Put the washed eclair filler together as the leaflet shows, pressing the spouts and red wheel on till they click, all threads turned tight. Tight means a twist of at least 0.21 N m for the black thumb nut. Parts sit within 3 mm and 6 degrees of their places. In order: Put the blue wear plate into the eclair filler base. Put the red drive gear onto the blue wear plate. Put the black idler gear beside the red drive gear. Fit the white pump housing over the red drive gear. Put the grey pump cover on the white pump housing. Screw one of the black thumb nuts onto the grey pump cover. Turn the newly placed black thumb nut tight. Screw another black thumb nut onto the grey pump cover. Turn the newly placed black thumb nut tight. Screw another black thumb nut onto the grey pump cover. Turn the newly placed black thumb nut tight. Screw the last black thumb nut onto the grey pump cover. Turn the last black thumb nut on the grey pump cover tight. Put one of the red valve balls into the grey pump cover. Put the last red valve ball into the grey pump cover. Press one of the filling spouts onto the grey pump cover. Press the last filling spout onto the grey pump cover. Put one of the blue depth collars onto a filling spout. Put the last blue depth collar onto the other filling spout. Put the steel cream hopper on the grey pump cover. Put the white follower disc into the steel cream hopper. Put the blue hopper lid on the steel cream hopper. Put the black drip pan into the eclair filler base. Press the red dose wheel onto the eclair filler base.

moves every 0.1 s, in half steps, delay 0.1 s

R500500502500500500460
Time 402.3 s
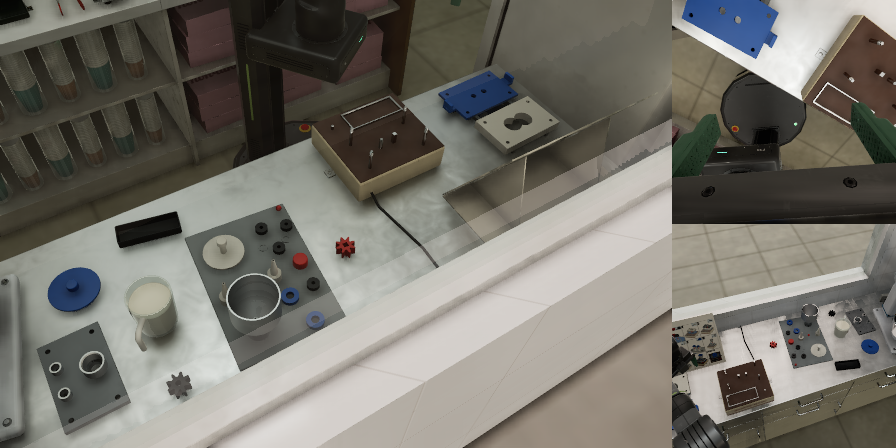C553 R574681555500600500462500407110e511610621

R502516502500504500460
R506540504500512500460
R510574507500522500500
R514604507500532500460
R516622507500536500460
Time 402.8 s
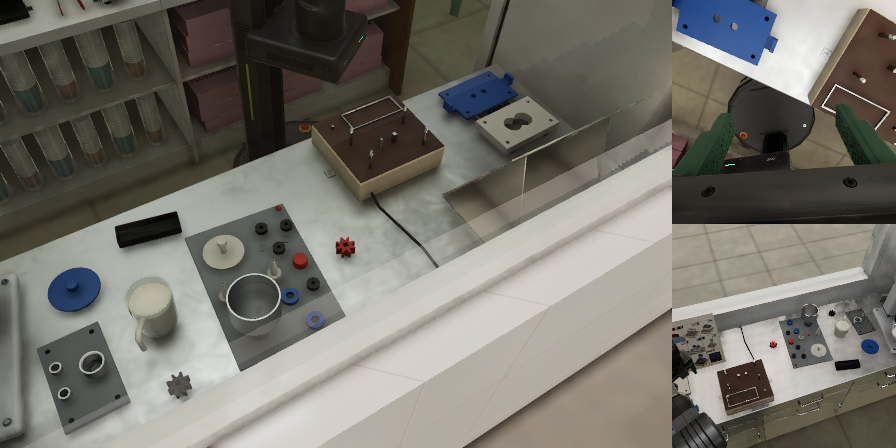C553 R576693555500600500451500413074e513610620

R517628509500536500460
R517632509498536498500
R516632507498534498500
R514630507500530500500
R512628507500528500500
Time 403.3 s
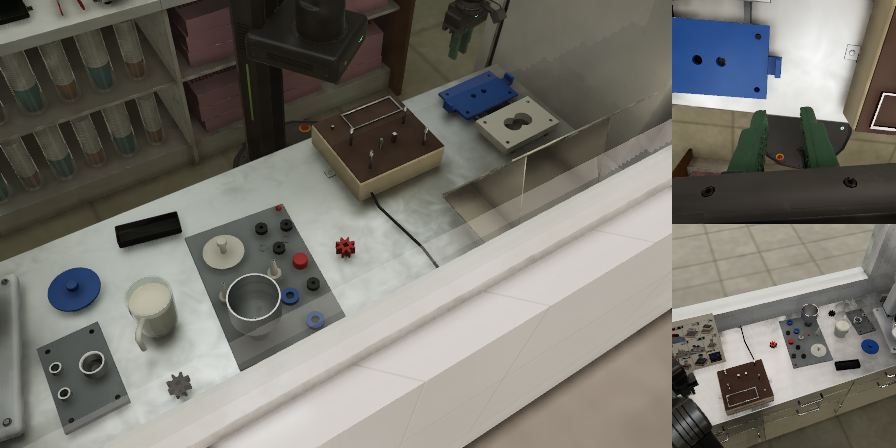C553 R580729557500600500425500433026e527615612

R510612507500522498500
R506586504498512498500
R500552502498506498500
R498520502
R498502502500500500500
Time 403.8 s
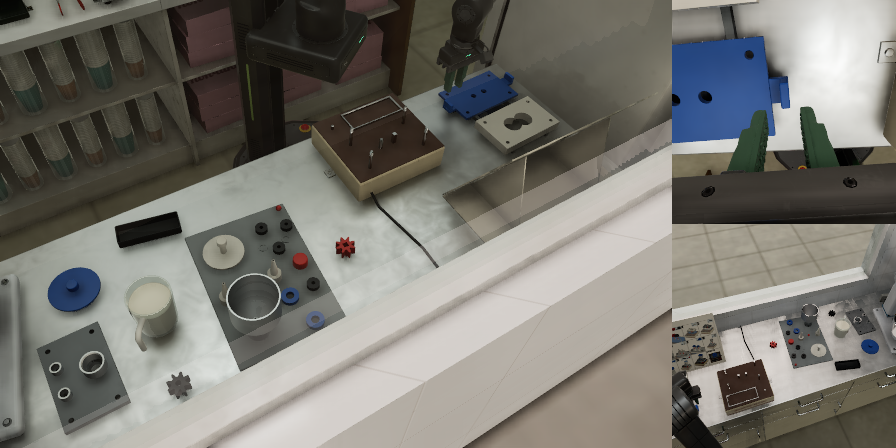C553 R582753558500600500417500445026e542624603

hold
hold
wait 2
R498496502
hold
hold
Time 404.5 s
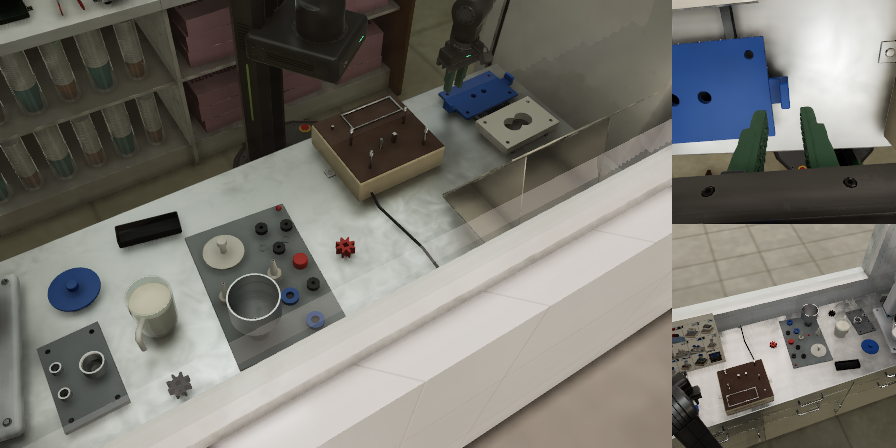C553 R582753558500600500417500445026e542624603

R498502502
R498518500
R498536500
R498552500
R498558502
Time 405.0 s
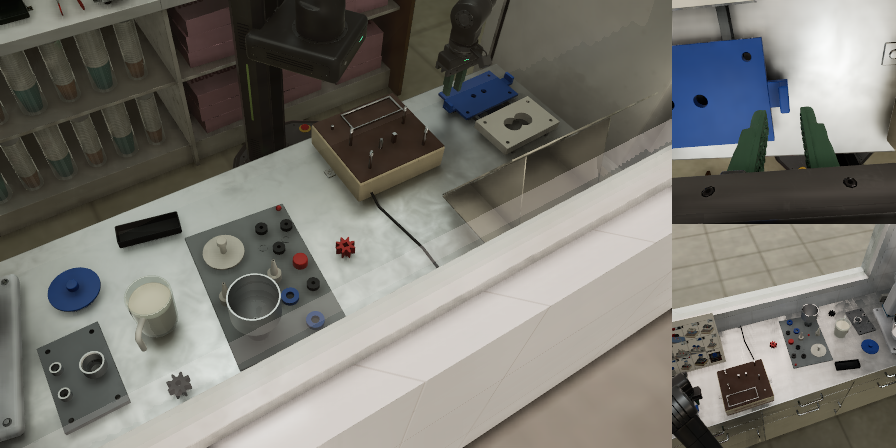C553 R582757558500600500417500445026e544626602

R498548502
R498532502
R498514502
hold
hold
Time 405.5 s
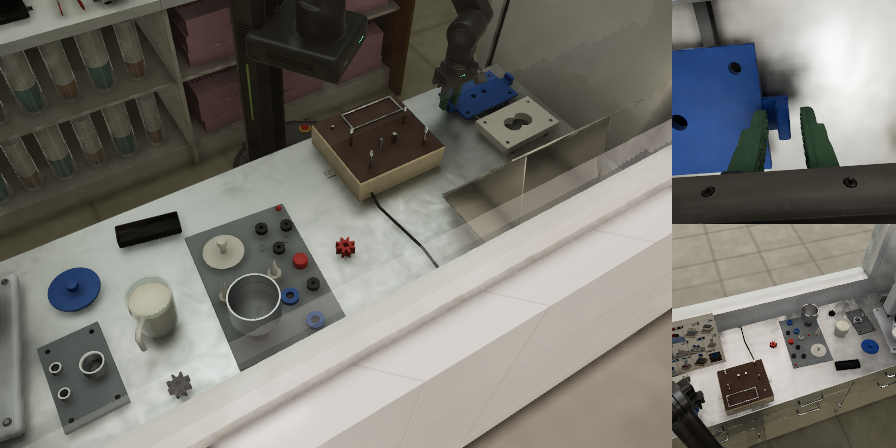C553 R582768558500600500417500445026e551631597

R498500502500500500474
hold
hold
R500498500
hold
hold
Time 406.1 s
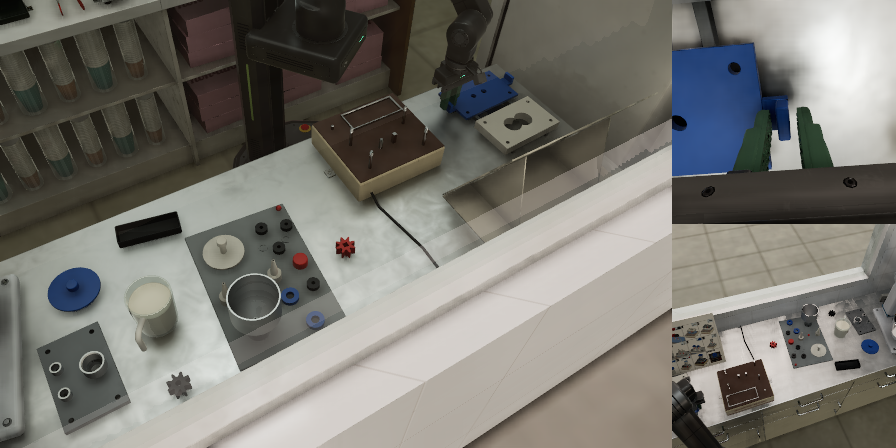C553 R582768558500600500417500445010e551631597

R498494502
R498476502
R498450502
R498422500
R492402495
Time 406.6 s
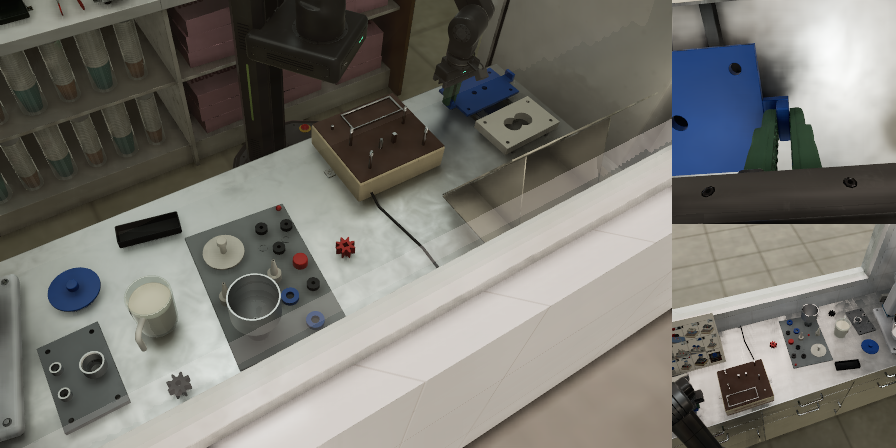C553 R582763558499600500417499445009e548629599

R477396480
R461404463
R442422446
R431440435500502498500
R423456428
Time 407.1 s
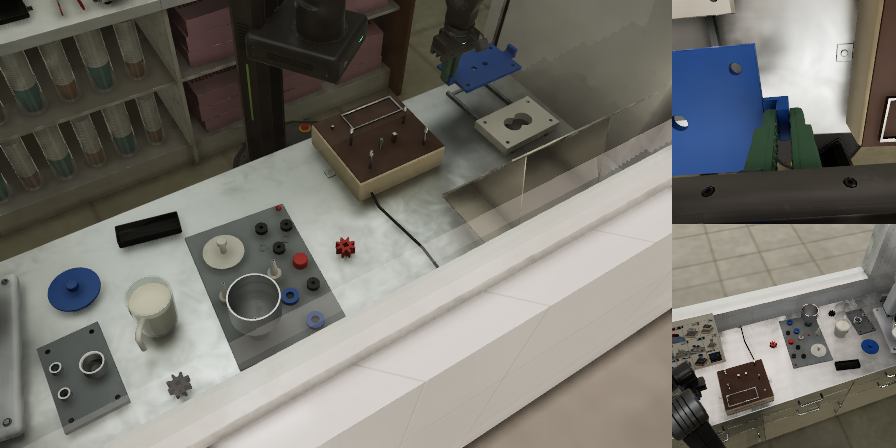C553 R574738550500600500417500444009e531618605

R419466426500502500500
R417476424
R418484422500502500500
R418492422500502500500
R416496422
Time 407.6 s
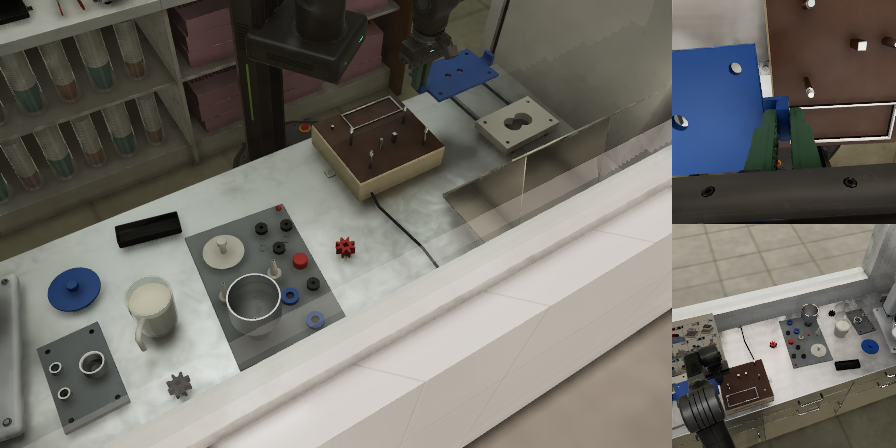C553 R552730529500600500416500446009e521617598

R416502422500502500500
R418506422
R419512424500502500500
R423518430498502500500
R438522445498502500500
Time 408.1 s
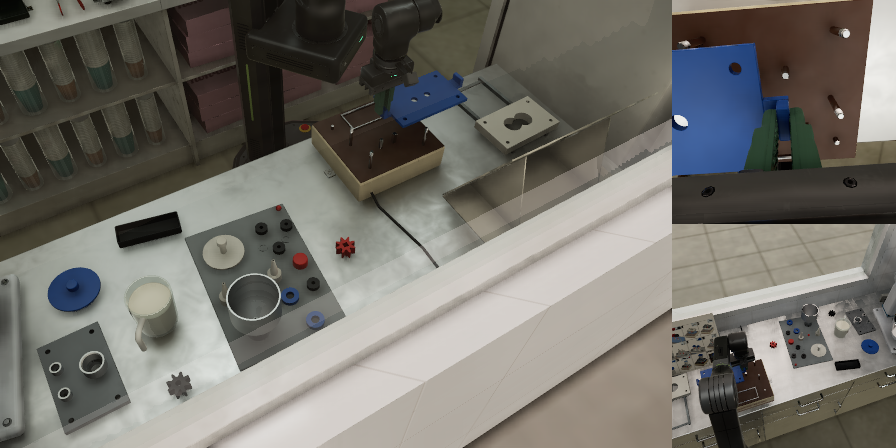C553 R530731507500600501415500447009e515622584

R457524461
R479514480
R492504495
R500498504500500498500
hold
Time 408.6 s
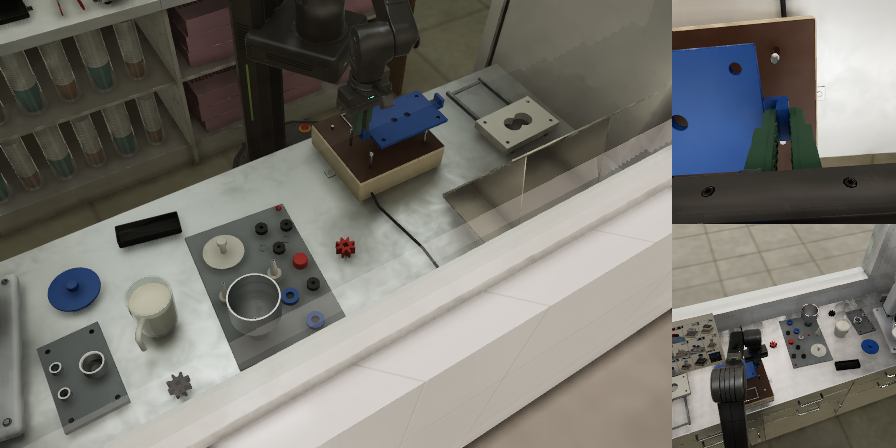C553 R520736498499600500415499448009e513627576

R500498502
R496498500
R492500497
R490500497
R490500497
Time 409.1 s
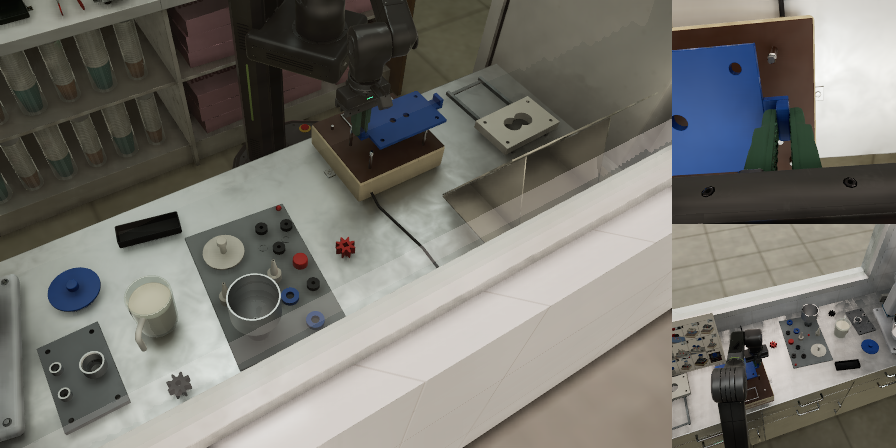C553 R519736497500600500415500448009e512627575

R490500497
R490500497500502498500
R490500497
R490500497
R492500497
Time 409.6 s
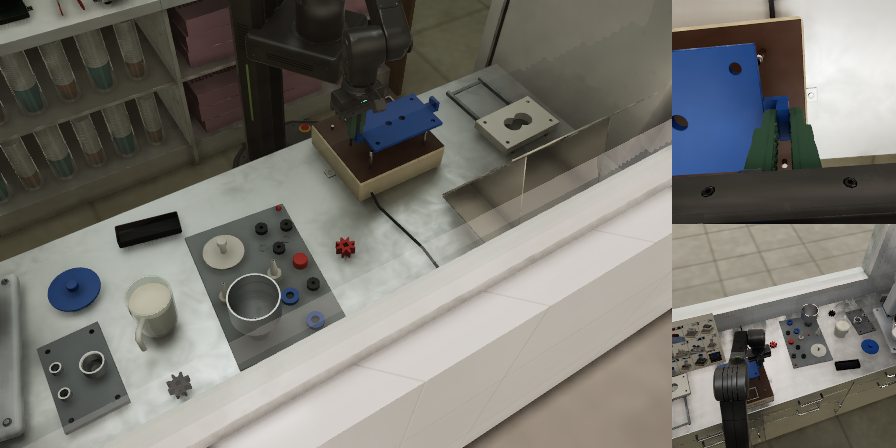C553 R516737496500600500414500448009e511628574

R492500497
R490502497
R490502497
R494504500
R498506502
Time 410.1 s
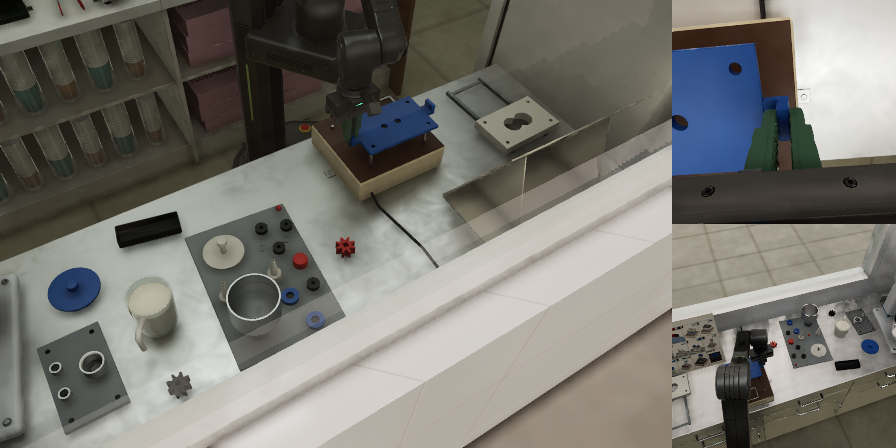C553 R514738494500600500415500448009e510628572

R500508502
R500508502
R500510504
R500508504
R502504504
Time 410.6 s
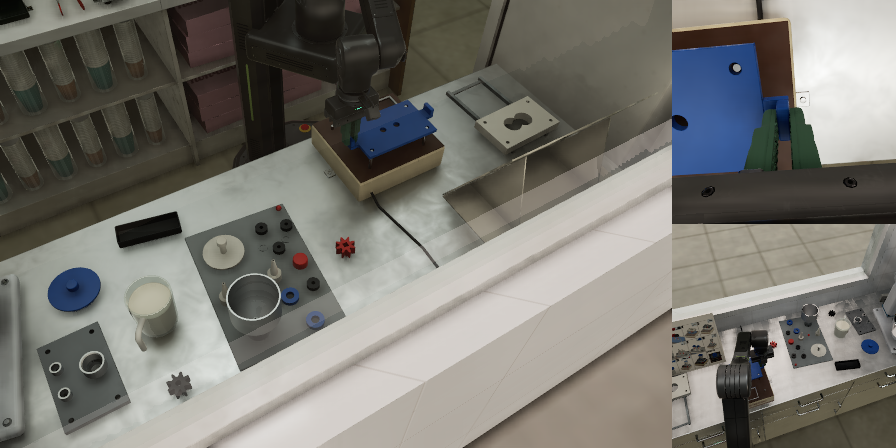C553 R513741494500600500414500448009e510629571

R502502504
hold
R500500504502500498500
R500500502
hold
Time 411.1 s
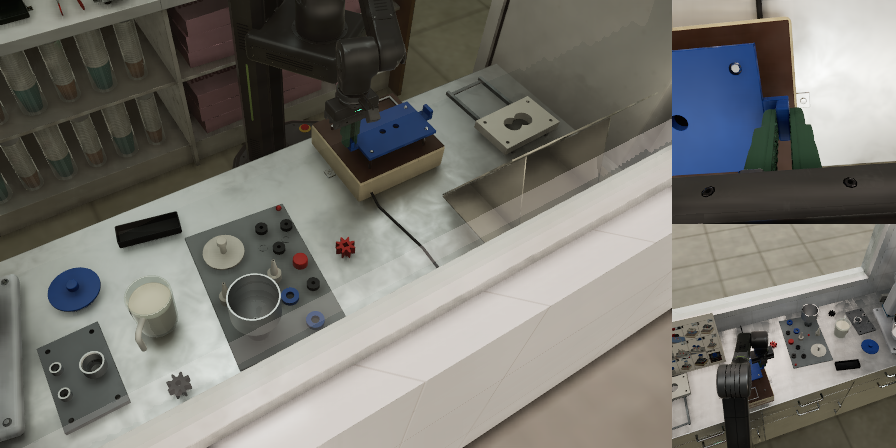C553 R513742494500600500415500448009e511630570

R500500500500502498500
hold
R502500502
R502500504500500500500
R502504504
R502508504
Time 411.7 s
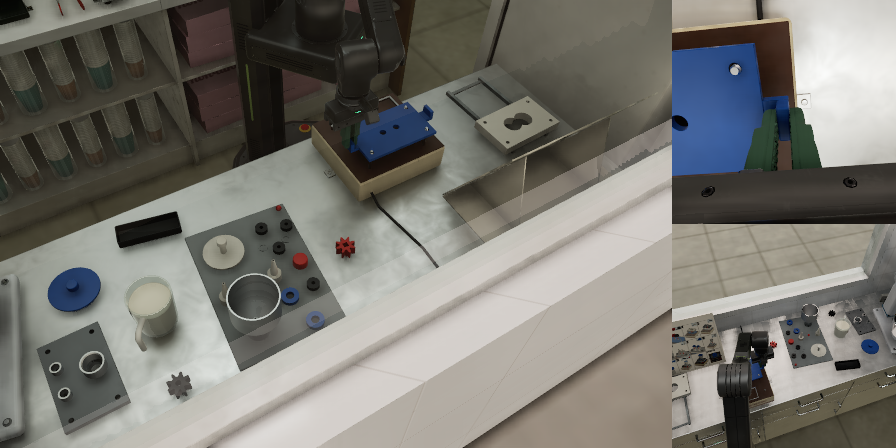C553 R513743494500600500414501448009e511630570

R500498502
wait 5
R502498504
hold
R502496504
R502498504
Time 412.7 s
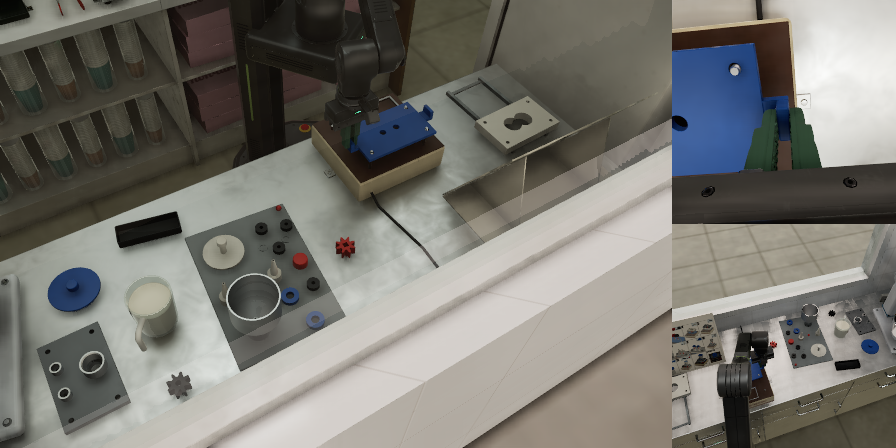C553 R514743494500600500414500448009e511630570

R502500506
hold
R500502506
R500502504
R500502502
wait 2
R502502502
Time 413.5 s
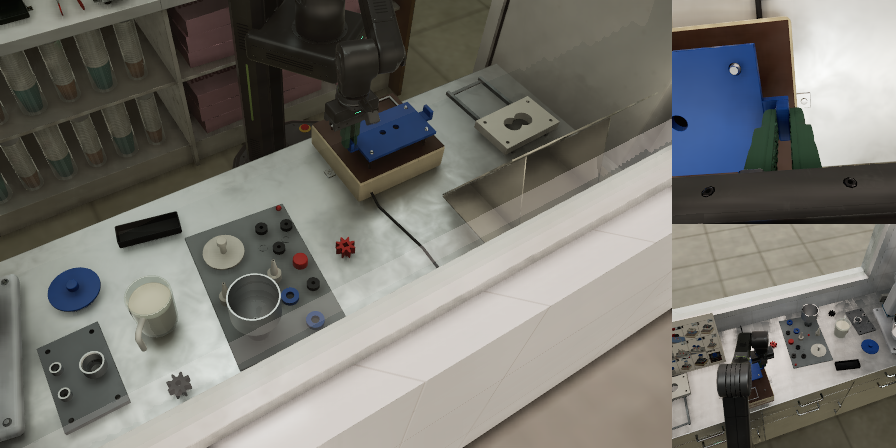C553 R513743494500600501414500448009e511630570

R504502502
hold
R504504504
R502504504
hold
R500508504
R500512504
R500516504
R500520506
R500520506
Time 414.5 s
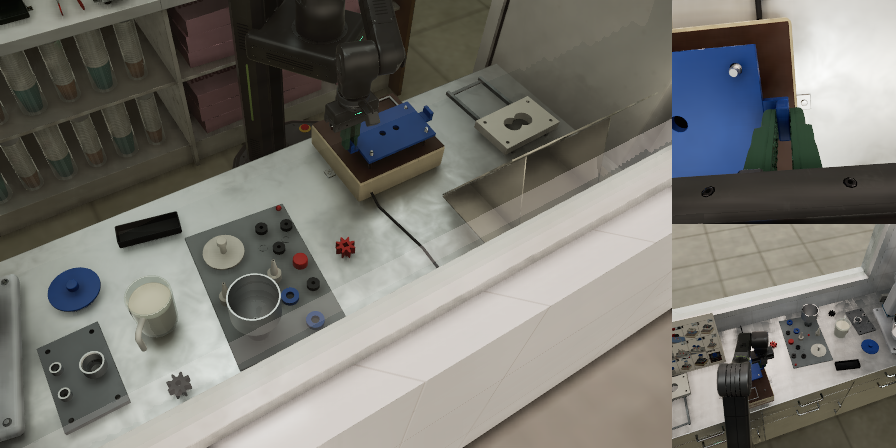C553 R514744494500600501414500448010e511631569

R502512506
R502508506
R500510506
R500512506
R500510506
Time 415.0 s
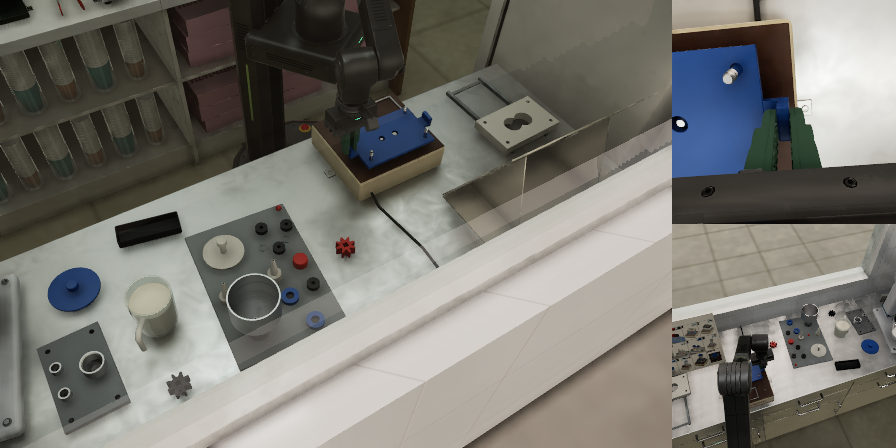C553 R514748494500600500415500448009e511632568

R502510506
R502510506
R502512506
R502510506
R502508504
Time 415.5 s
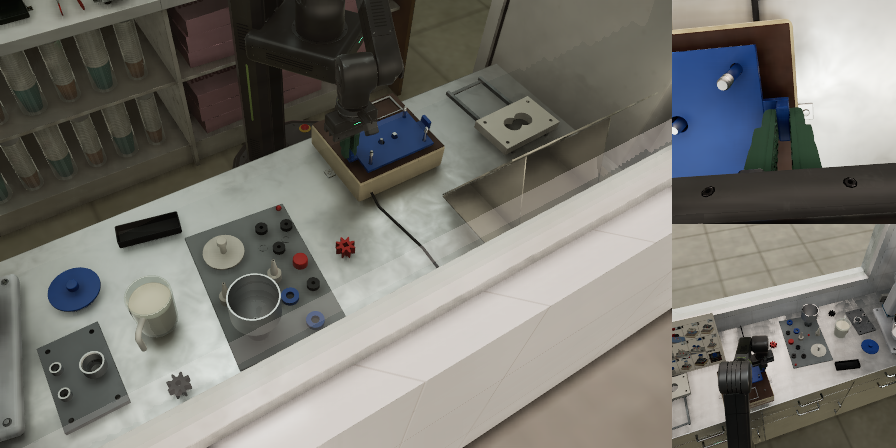C553 R514751494500600500415500448009e512633566

R502506506
R500506506
R502508504
hold
R502506504
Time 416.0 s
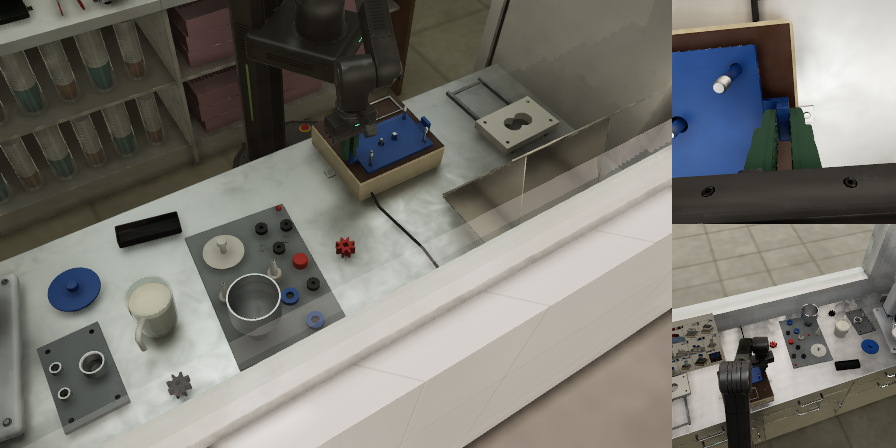C553 R514752494501600499414500448010e512634565

hold
hold
R500498502500500498500
hold
hold
hold
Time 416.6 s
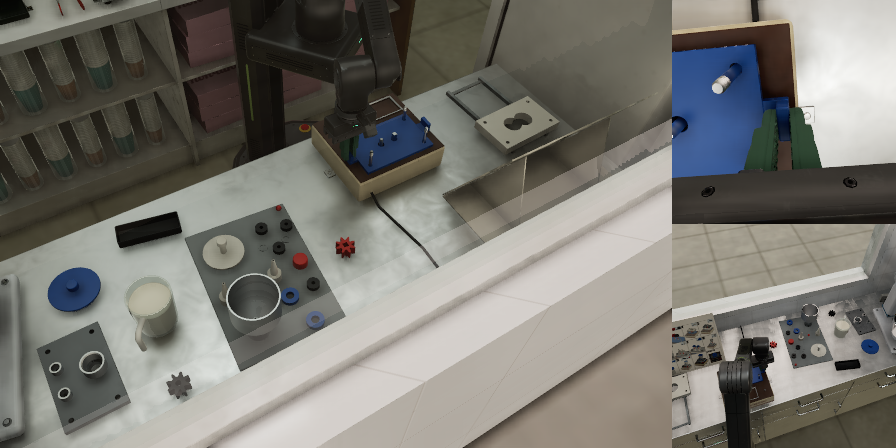C553 R514753494501600499414501448009e512634565

R502498502500500500540
R502498502500500500540
R500498502500500500540
R500498502500500500540
R500498502500500500540
R500498502500500500532
hold
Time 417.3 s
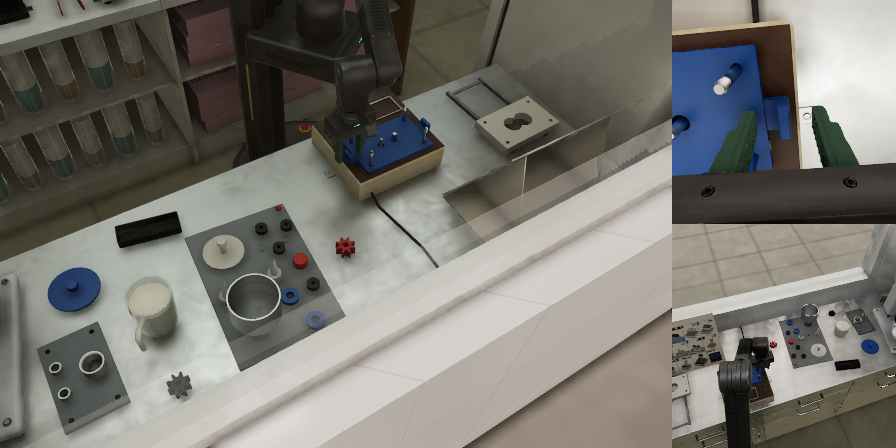C553 R514753494501600499415500448050e512634565

hold
hold
hold
R500492504502500500500
R500472504502500502500
R505448510
